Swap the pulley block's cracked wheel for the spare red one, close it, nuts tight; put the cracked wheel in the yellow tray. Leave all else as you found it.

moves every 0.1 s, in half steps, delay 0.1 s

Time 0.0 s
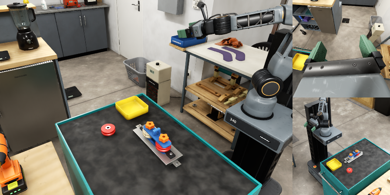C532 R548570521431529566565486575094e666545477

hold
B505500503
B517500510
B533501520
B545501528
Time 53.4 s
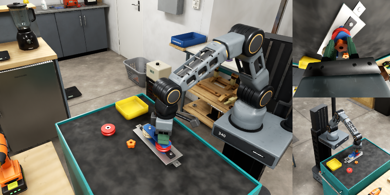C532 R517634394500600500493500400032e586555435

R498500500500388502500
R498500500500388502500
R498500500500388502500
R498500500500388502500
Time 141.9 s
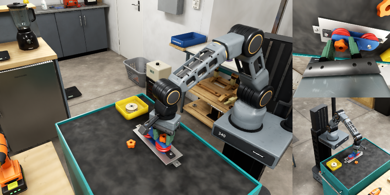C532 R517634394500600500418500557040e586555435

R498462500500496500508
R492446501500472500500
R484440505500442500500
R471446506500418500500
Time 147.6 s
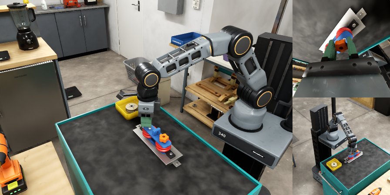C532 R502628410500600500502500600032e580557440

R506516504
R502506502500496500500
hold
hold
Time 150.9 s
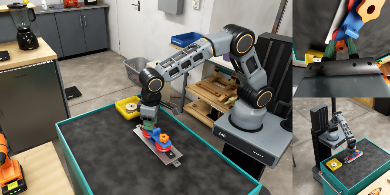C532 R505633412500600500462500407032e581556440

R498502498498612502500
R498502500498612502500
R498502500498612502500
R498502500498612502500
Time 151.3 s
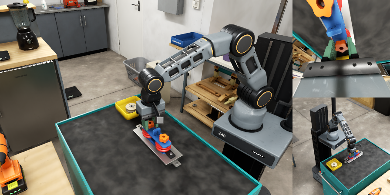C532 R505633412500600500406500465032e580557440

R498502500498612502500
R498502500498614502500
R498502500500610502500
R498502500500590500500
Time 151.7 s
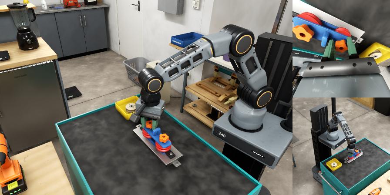C532 R505633412500600500411500546032e580557440

R498502500500564500500
R498502500500534502500
R498502500500512502500
hold
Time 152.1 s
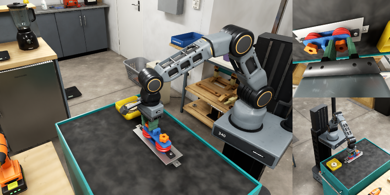C532 R505633412500600500444500583032e580557440

hold
R498500500500500500510
R498498500500500500508
hold
R498498500500494502500
R498498500500476502500
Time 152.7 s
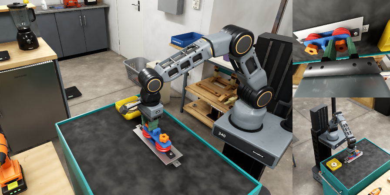C532 R505633412500600500445500583033e580557440

R502500500500452500500
R502500500500422500500
R500500500500400500500
R500500500500390500500
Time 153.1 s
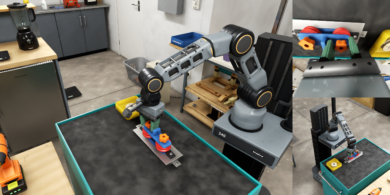C532 R505633412500600500420500560040e580557440

R500500500500388500500
R500500500502388500500
R500500500502388500500
R500500500500388500500
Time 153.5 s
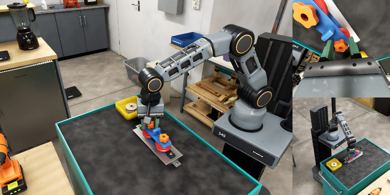C532 R505633412500600500402500482040e580557440

R500500500500388500500
R500500502500388500500
R500500500502388500500
R500500500502388500500
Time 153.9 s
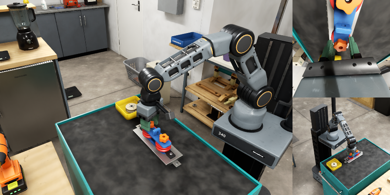C532 R505633412500600500447500415040e580557440

R500500500500388500500
R500500500500388500500
R500500500500388500500
R500498500502388500500
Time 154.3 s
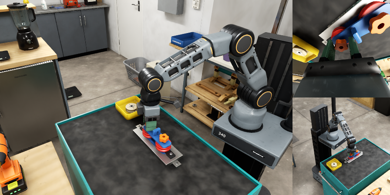C532 R505633412500600500527500404040e580557440

R500500500502388500500
R502500500500388500500
R502500500500388500500
R500500500500388500500
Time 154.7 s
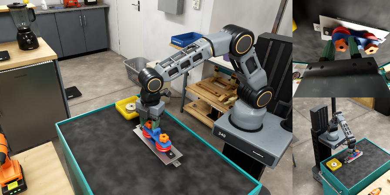C532 R505633412500600500589500455040e580557440

R500500500502388500500
R500500500502388500500
R500500500500386500500
R500500500500388500500
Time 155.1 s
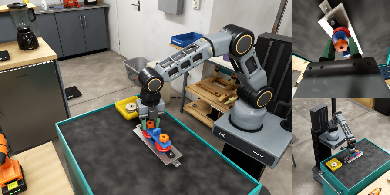C532 R505633412500600500593500536040e580557440

R500500500500388500500
R500500500500388500500
R500500500500392500460
R500500502500410500500
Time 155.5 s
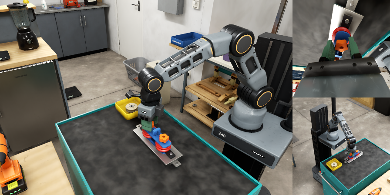C532 R505633412500600500536500593040e580557440

R500500500500436502500
R500500500500466502500
R500500500500488500500
hold
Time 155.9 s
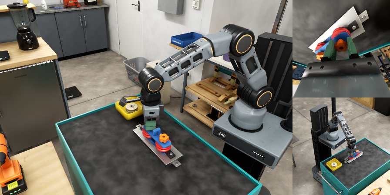C532 R505633412500600500487500599032e580557440

hold
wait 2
R500500500500524500500
R500500500500550500500
R500500500500578500500
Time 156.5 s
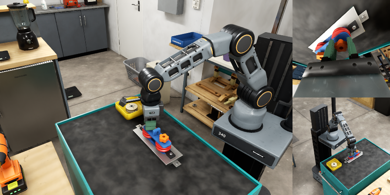C532 R505633412500600500493500600032e580557440

R500500500500600500500
R500500500498610500500
R500500500498612500500
R500500500498612500500
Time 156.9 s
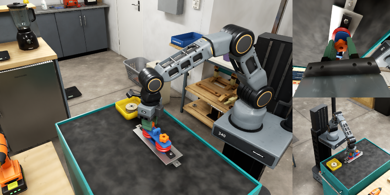C532 R505633412500600500557500582032e580557440

R500500498498612500500
R500500498498612500500
R500500498498612500500
R500500498498614500500
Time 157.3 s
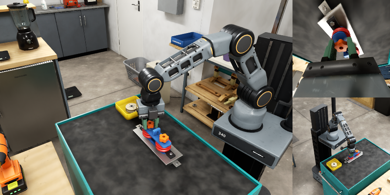C532 R505633412500600501599500513032e580557440

R498500498498614502500
R498500498498612502500
R498500498498612502500
R498500500498612502500
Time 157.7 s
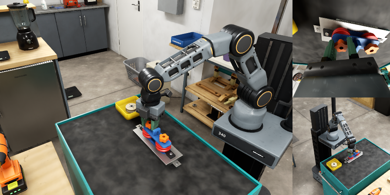C532 R505633412501600500576500435032e580557440

R498500500498612502500
R498500500500612502500
R498500500500612502500
R498500500498612502500
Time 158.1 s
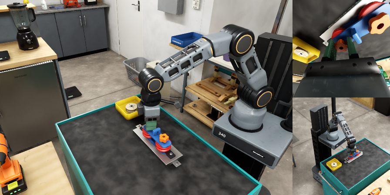C532 R505633412501600500504500400032e580557440

R498500500500614502500
R498500500500614502500
R498500500500612502500
R498500500500612502500
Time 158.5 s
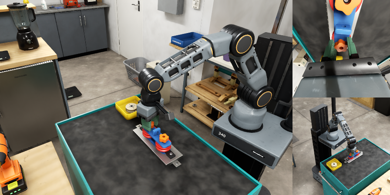C532 R505633412501600500428500431032e580557440

R498500502500612502500
R498500502500612502500
R498500502500612502500
R500500502500612502500
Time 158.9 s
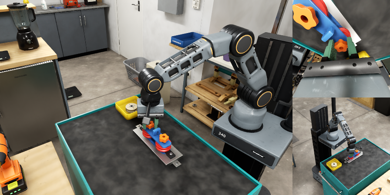C532 R505633412501600500400501506032e580557440

R500500502500608502510
R500500502500590502508
R500500502500566500500
R500500502500536500500
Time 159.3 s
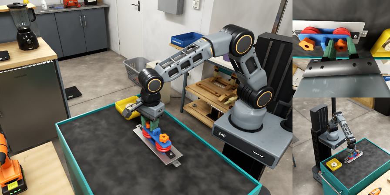C532 R505633412500600500432500573032e580557440

hold
hold
hold
hold
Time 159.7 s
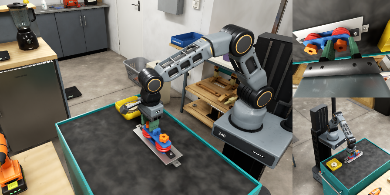C532 R505633412500600500445500583040e580557440

hold
R500500498500476500500
R500500500500450500500
R500500500500422500500
R500500500500400500500
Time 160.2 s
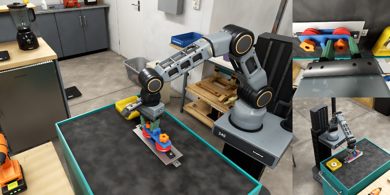C532 R505633412500600500426500567040e580557440

R500498500500390502500
R500500500500388502500
R500500500502388500500
R500500500502388500500
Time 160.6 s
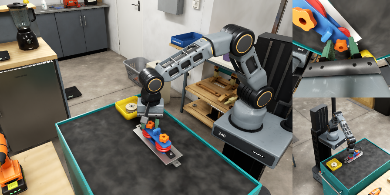C532 R505633412500600500400500492040e581556440

R500500500500388500500
R500500500500388500500
R500500500500388500500
R500500500502388500500
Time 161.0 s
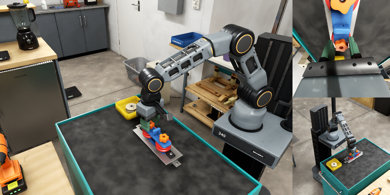C532 R505633412500600500438500421040e581557440

R500500500502388500500
R500500500500388500500
R500500500500388500500
R500498500500388500500
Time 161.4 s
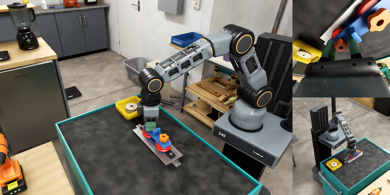C532 R505633412500600500517500401040e580557440

R500500500502388500500
R500500500502388500500
R500500500500388500500
R500500500500388500500
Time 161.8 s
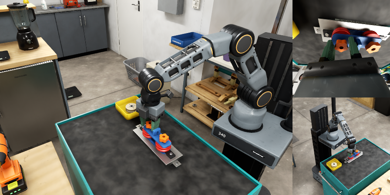C532 R505633412500600500584500446040e580557440

R500500500500388500500
R500500500500388500500
R500500500500388500500
R500500500502388500500
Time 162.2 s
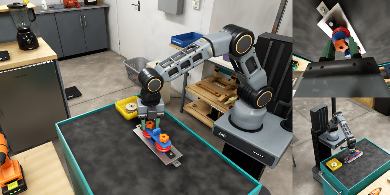C532 R505633412500600500597500526040e580557440

R500500500502388502500
R500500500500388500500
R500500500500388500500
R500500500500390500460
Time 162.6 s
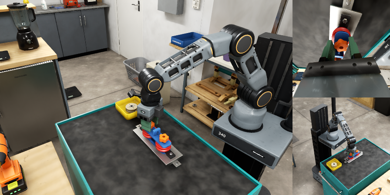C532 R505633412500600500546500589040e580557440

R500500500500410500500
R500498500500436500500
R500500500500466500500
R500500500500488500500
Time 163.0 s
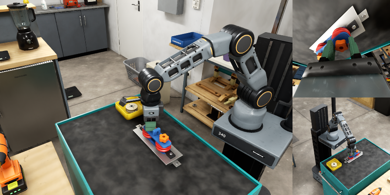C532 R505633412500600500489500599038e580557440

hold
hold
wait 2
R500500500500524500500
R500500500500550500500
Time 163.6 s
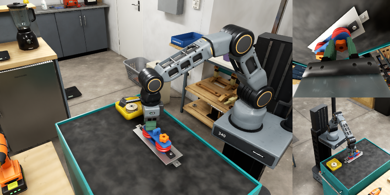C532 R505633412500600500488500599032e580557440

R500500500500578500500
R500500500500600500500
R500500500500610500500
R500500500500612500500
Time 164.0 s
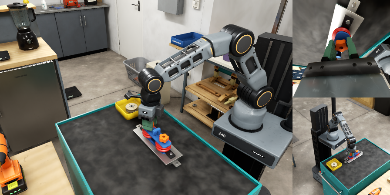C532 R505633412500600500549500587032e580557440

R500500500498612500500
R500500500498612500500
R500500500500612500500
R500500498500612500500
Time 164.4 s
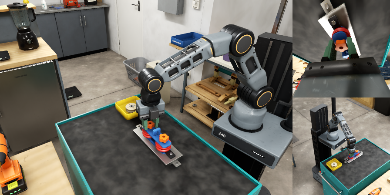C532 R505633412500600500597500523032e580557440

R500500498498612500500
R500500498498612502500
R498500500498614500500
R498500500498614500500
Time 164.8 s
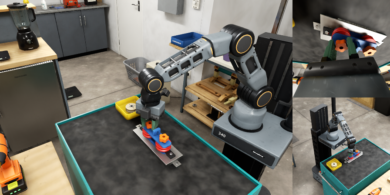C532 R505633412500600500583500444032e580557440

R498500500500612502500
R498500500500612500500
R498500500498612500500
R498500500498612502500
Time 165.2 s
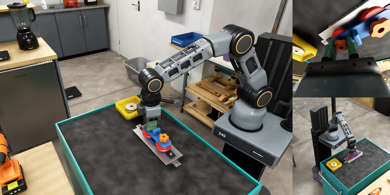C532 R505633412500600500514500401032e580557440

R498500500500612502500
R498500500498612500500
R498500500498612502500
R498500500500614502500
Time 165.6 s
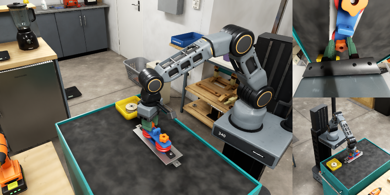C532 R505633412501600500436500423032e580557440

R498500500498614502500
R498500500498612502500
R498500500500612502500
R500500500500612502500
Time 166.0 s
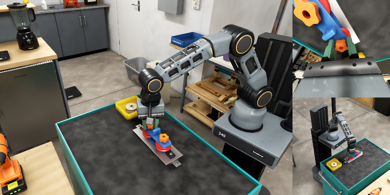C532 R505634412501600500400501496032e580557440

R500500502500612502500
R500500502500608502510
R500500502500590502508
R500500500500566502500
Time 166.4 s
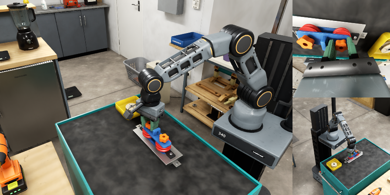C532 R505634412501600500427500569032e580557440

R500500500500534502500
R500500500
R500500500500502500500
hold
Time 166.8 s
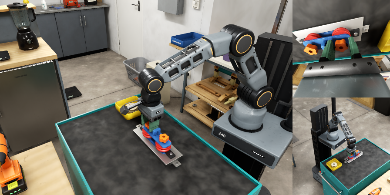C532 R505634412500600500444500583040e580557440

hold
hold
R500500500500476500500
R500500500500450500500
R500500500500420500500
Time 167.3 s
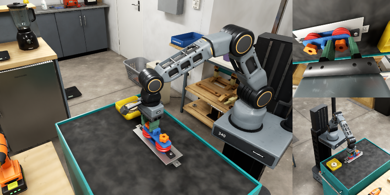C532 R505634412500600500440500580040e580557440

R500500500500400500500
R500500500500390500500
R500500500500388500500
R500500500502388500500
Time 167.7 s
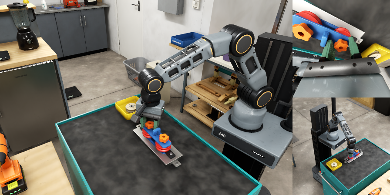C532 R505634412500600500403500523040e580557440

R500500500502388502500
R500500500500388500500
R500500500500388500500
R500500500500388500500
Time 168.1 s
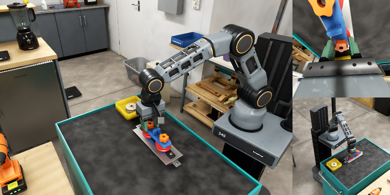C532 R505634412500600500417500444040e580557440

R500498500500388500500
R500500500502388500500
R500500500502388500500
R500500500500388500500
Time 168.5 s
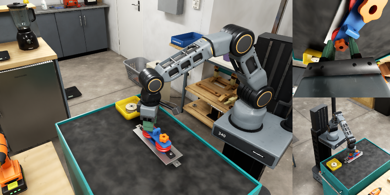C532 R505634412500600500486500401040e580557440

R500500500500388500500
R500500500500388500500
R500500500502386500500
R500500500502388500500
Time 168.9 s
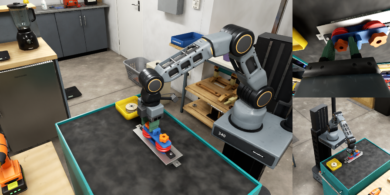C532 R505634412500600500563500423040e580557440

R500500500500388500500
R500500500500388500500
R500500500500388500500
R500500500500388500500
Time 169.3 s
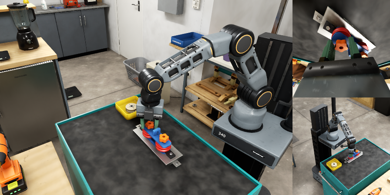C532 R505634412500600500600500495040e580557440

R500500500500388500500
R500500500502388502500
R500500500502388502500
R500498500500388500500
